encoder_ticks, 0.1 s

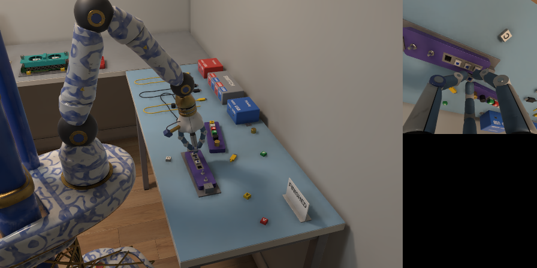R joints 23 10 2 132 1 28 -80, 401 -127 69, 16 -4 -99, 53 85 5, 13, tips 0 -13 146, 13 7 146, -14 7 146. Torso joints 485. Base. Camera -258 -909 806, 55 63 -55, 76 -66 1
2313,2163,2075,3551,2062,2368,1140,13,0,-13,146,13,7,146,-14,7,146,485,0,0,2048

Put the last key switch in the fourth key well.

2371,2219,2063,3486,2047,2457,1017,0,0,-10,145,7,5,144,-9,6,144,485,0,0,2048
